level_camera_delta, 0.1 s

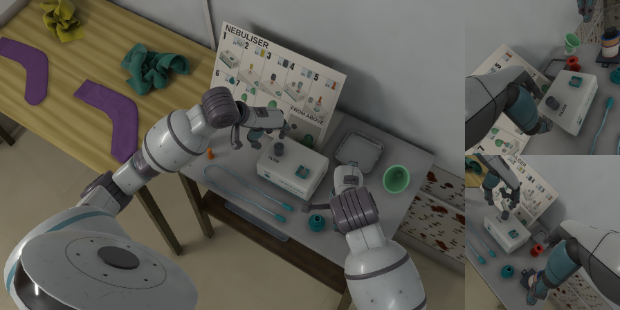R 164 1219 517, 0 100 0, 23 0 97, 119, tips 21 -14 152, 30 130 154, 6 130 155. L -11 1292 745, 2 100 1, -93 3 -37, 35, tips 21 -20 153, 21 -96 154, 9 -54 92. Base. Camera 2220, -8 88 47, 100 9 0

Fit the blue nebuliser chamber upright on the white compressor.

R499500500500500500500t500500500 L448498516499500501501t500500500i500500500m500500499 B500500500
